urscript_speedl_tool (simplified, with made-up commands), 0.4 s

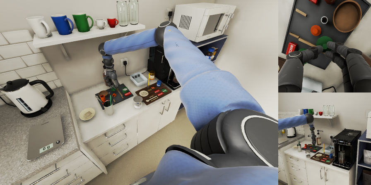R -234 668 774, 0 100 0, -84 0 54, 7, tips 0 -16 175, 15 15 177, -15 12 176. Base. Head -34 44. Camera 744, 0 69 72, 100 0 0

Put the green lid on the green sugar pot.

speedl(in_tool([-0.141, -0.159, -0.072, 0.00, 0.00, -0.67]), a=5)
rq_move(255)
set_thumb([0.000, 0.002, 0.001])
set_index([0.000, -0.004, 0.000])
set_middle([0.000, -0.003, 0.000])
set_base([0.000, 0.000, 0.004])
set_head([0.00, 0.00])
